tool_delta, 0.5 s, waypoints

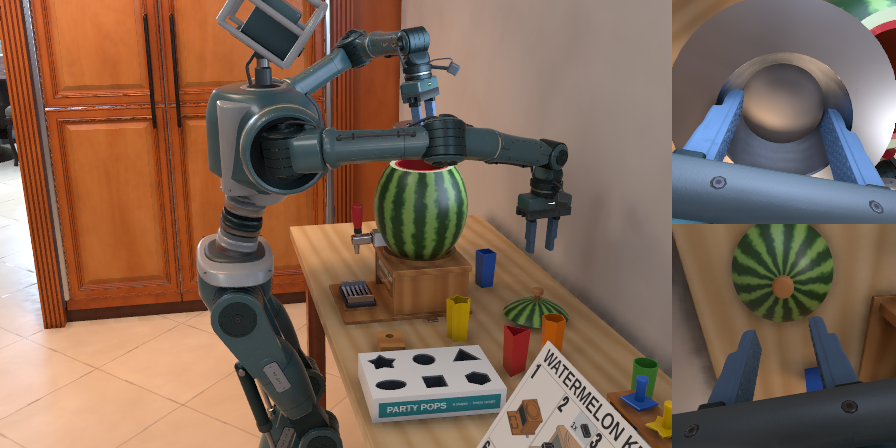R 451 581 1525, -1 100 0, -94 -1 -35, 40. L 213 360 1725, 17 98 -9, -50 0 -87, 64. Base. Camera 750, 0 33 95, 100 1 0

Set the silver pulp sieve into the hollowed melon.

R500500500 L520558508499499500503 B500500500
